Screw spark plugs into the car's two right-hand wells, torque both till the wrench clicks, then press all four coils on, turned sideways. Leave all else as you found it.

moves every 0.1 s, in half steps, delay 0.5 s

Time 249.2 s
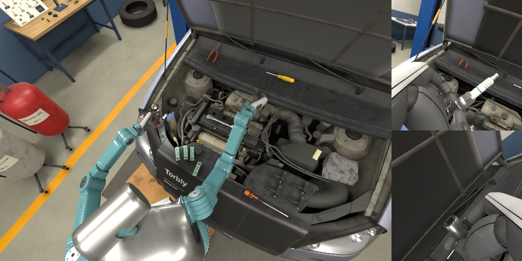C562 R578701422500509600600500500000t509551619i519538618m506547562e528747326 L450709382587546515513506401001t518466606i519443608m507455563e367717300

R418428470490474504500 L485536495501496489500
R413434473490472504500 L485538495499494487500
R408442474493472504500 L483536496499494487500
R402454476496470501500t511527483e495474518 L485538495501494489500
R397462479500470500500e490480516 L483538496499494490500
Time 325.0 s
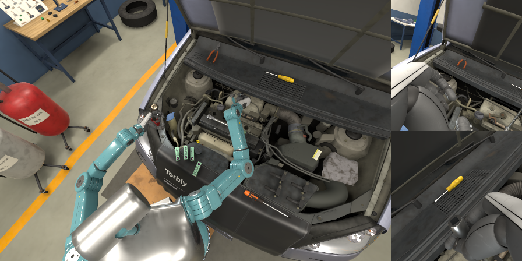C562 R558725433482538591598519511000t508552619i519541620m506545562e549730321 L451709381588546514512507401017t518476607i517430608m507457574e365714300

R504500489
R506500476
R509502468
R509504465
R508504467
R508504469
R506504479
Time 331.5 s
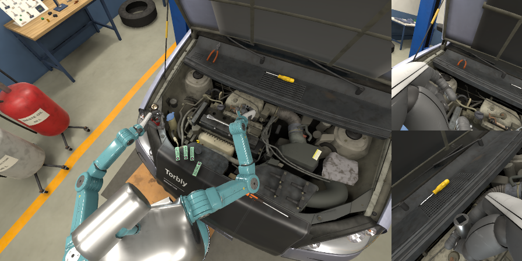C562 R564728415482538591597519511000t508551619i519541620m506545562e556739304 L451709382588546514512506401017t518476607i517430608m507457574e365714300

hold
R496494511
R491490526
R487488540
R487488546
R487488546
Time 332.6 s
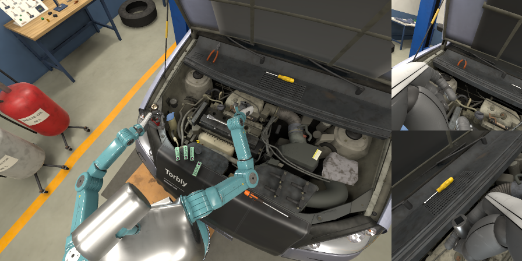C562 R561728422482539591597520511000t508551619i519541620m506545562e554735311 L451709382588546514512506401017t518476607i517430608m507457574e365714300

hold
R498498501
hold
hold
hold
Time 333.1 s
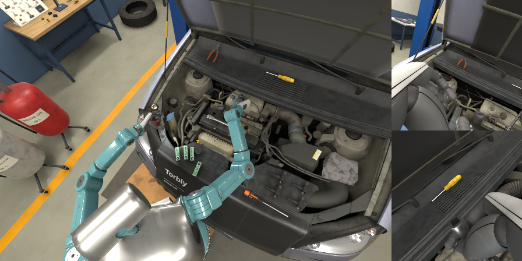C562 R559727433482539591597520511000t508551619i519541620m506545562e550732320 L451709382588546514512506401017t518476607i517430608m507457574e365714300

hold
R502504499
R502508499
R500510497
R499508498
R499510498
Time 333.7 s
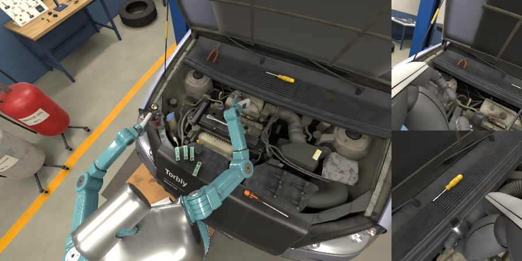C562 R558727434482539591597520511000t508551619i519541620m506545562e549732321 L451709382588546514512506401017t518476607i517430608m507457574e365714300

R500510500
R500510500
R500510500
R499510498
R499508498
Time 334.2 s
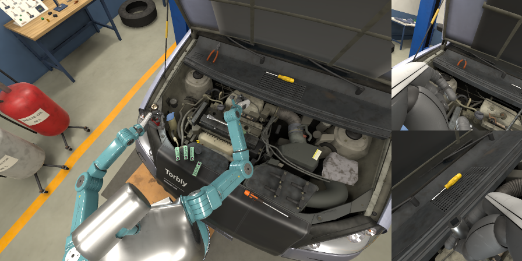C562 R558729433482538591598519511000t508551619i519541620m506545562e549733320 L451709382588546514512506401017t518476607i517430608m507457574e365714300

R500508500
R500510500
R499510498
R499508498
R500508500
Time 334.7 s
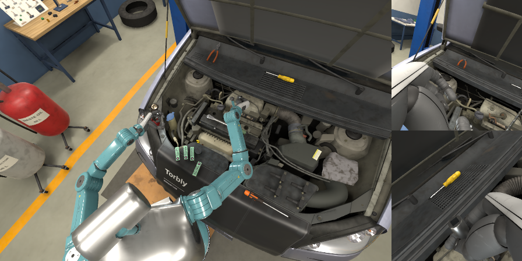C562 R558732433482539591597520511000t508551619i519541620m506545562e549734319 L451709382588546514512506401017t518476607i517430608m507457574e365714300

R502510499
R499510498
R499508498
R500510500e503498497
R502510499
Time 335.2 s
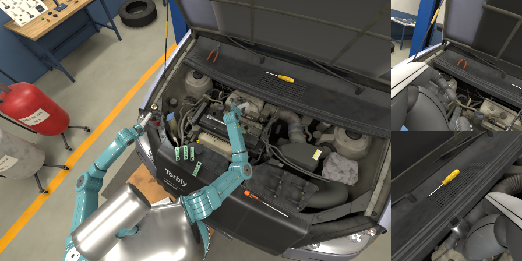C562 R558735433482538591598519511000t508551619i519541620m506545562e548735319 L451709382588546514512506401017t518476607i517430608m507457574e365714300

R502510499
R499510498
R499510498
R499510498
R500498500
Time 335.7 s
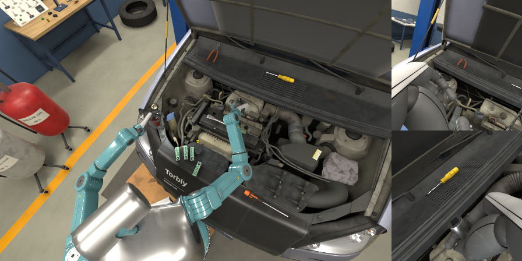C562 R558738433482539591598519511000t508551619i519541620m506545562e548736318 L451709382588546514512506401017t518476607i517430608m507457574e365714300

hold
hold
hold
hold
hold
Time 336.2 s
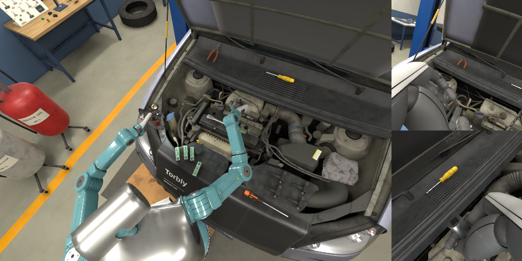C562 R558740433482538591598519511000t508551619i519541620m506545562e548737317 L451709381588546514512507401017t518476607i517430608m507457574e365714300

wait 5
R500500500t503500501i499502501
Rt500501500i500501500
Rt500499500
Rt501498500i500502500
Rt501497500i499504501
Rt501496500i499505501
Rt502495501i499507502
Ri499507502
Rm500501499
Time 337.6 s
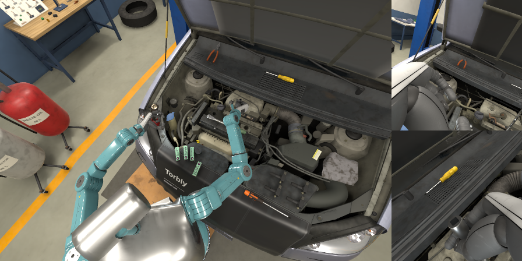C562 R558739433482539591598519511000t507551619i519540619m506545562e548737318 L451709382588546514512507401017t518476607i517430608m507457574e365714300

Rt501498501i499504502
Ri499503502
hold
Ri500502501
Rt501498501
hold
R500504500
R500512500
R500526497499500498500
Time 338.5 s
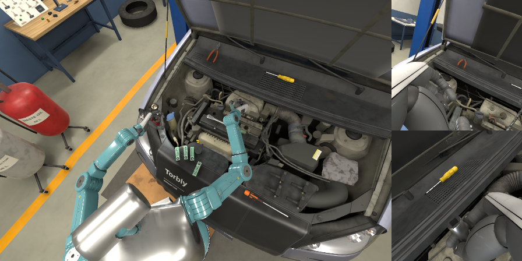C562 R558739433482539591598519511000t506548618i519544619m506546562e548737318 L451709382588546514512507401017t518476607i517430608m507457574e365714300

R500538497498498494500
R498548494498496483500t502496502i499505503m500500502
R495552491496494469500
R489552488494492457500t504492504i498509504m500499503
R485548486492490451500t505491504i499510504m500497505e504512480
R480546480495492454500t506490504i499511504e504514478
R478540474501492465500i499508502m500500503
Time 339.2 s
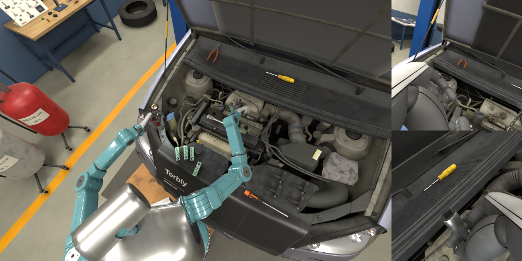C562 R558744433483540590598518511000t506548618i519544619m506546562e548739317 L451709382588546514512507401017t518476607i517430608m507457574e365714300

R474536470504494478500t503497501i499504501m500500502
R472530468507496486500t502498500i499502500m500500502
R473522473508496491500t502498500i499502500m500500502
R480516480506496495500t501498501m500501503
R489508488m500500502
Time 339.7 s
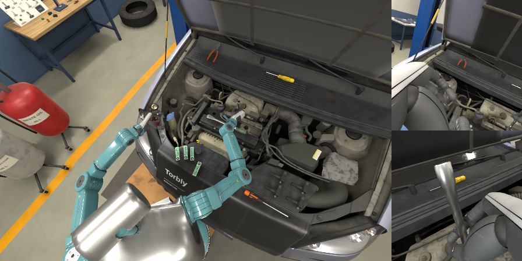C562 R556758429493548587597482518000t511539623i517554624m506543567e548743312 L451709382588546514512506401017t518476607i517430608m507457574e365714300

R496504495i500501501m500500502
Rt501500500m500500502
hold
hold
Ri500494500m500500501
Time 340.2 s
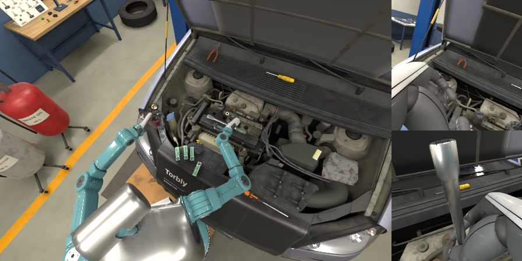C562 R549765422495545589592468521001t514534624i516559625m506544571e547749304 L451709382588546514512507401017t518476607i517430608m507457574e365714300

hold
Ri500494500
Rt500502500i500497499
Rt501506499i501494498m500500499
Rt501509497i502492496m500500497
Rt501509497i502493497
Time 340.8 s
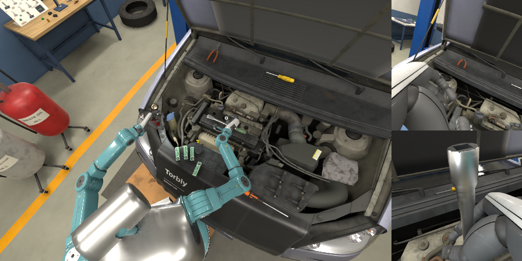C562 R549765421495545589592468521001t515534624i516557626m506544574e547750304 L451709382588546514512507401017t518476607i517430608m507457574e365714300

Rt500508497i501493497m500500497
Rt500503500i500498500m500500497
Rt500504499i500497499m500500497
Rm500500497
R489500521496500498500t501508497i501494497m500500497
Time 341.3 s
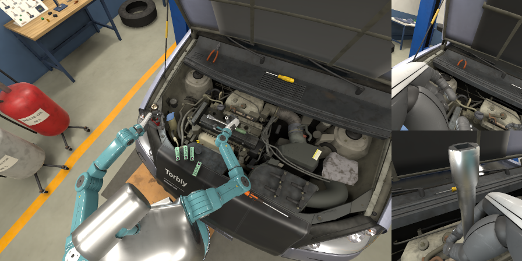C562 R549765421495545589592468521000t516538623i517549624m506544572e547750304 L451709382588546514512507401017t518476607i517430608m507457574e365714300

R471500555486498493500m500500497e471490558
R472500586478498493500m500500497e455480585
R495500597475500498500i501495498m500500497e445470596
R528500593477504507500t500507497
R560500578479508513500t500505498i500497499m500500498
R583500549486512517500t500502499i500499500m500499498
R595500518494516521500t500501500i500501500m500499499
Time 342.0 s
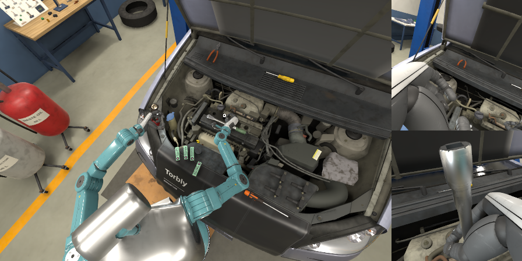C562 R546765426496548588592467523000t516538623i517549624m506545567e544749309 L451709381588546514512507401017t518476607i517430608m507457574e365714300

R600500484503516519500t500499500i500502500m500499502
R592502454510514518500t500502500i500499500
R570502431517510514500t500505499i500496499
R538500419521506508500t500508498i501493498m500500499e582534402
R511500416523502502500
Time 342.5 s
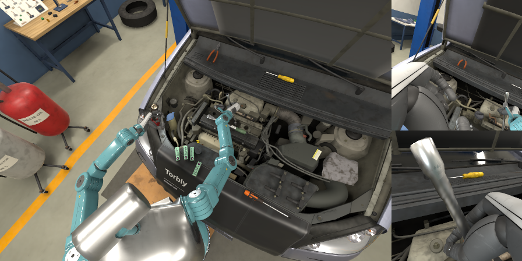C562 R555766448496563577595477523000t515538623i517550624m506545564e530738332 L451709382588546514513507401017t518476607i517430608m507457574e365714300

R479498415523496496500t500507498i501495498m500500498
R453498419522494489500
R426498437517492483500e508540427
R410500464511490479500t500500499i500501500e491534460
R401500502502488477500t500501499i500500499
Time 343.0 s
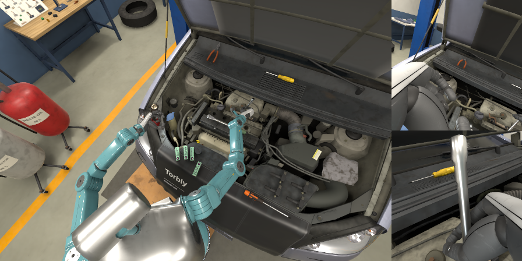C562 R575766435496555584599489512000t516538623i517549624m506545565e543740320 L451709382588546514512506401017t518476607i517430608m507457574e365714300

R404500533492488478500t500505498i501496498m500499500
R422500563483490483500t500507498i501494498m500499499
R449502584478494490500
R484500597475498495500
R515500596474502504500i501496498
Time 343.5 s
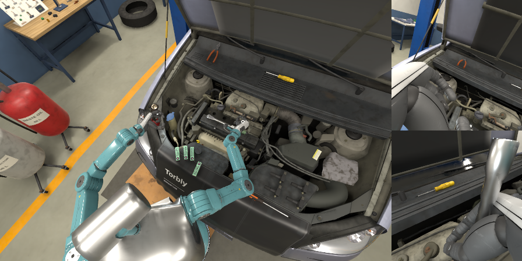C562 R561765418496541591596476515000t516538623i517550624m506546564e550749300 L451709382588546514512506401017t518476607i517430608m507457574e365714300

R550500581477508510500
R575500562482512516500
R593500530492514521500t500502499i499500500m500500499
R599502498500516521500t500499500i499503501m500500501
R596502464509516519500m500499503e544490477
